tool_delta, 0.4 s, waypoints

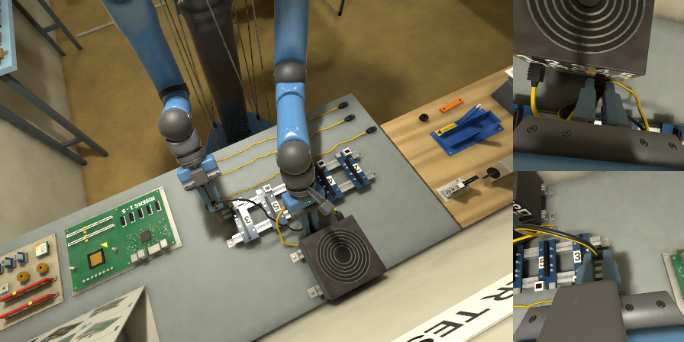R -150 641 193, 31 69 -65, -91 0 -42, 15. L 98 696 147, 22 85 -48, -91 0 -41, 15. Base. Camera 777, -6 91 40, 100 7 0

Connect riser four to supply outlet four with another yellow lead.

R499501501500500500485 L513500511500504500485 B500500500
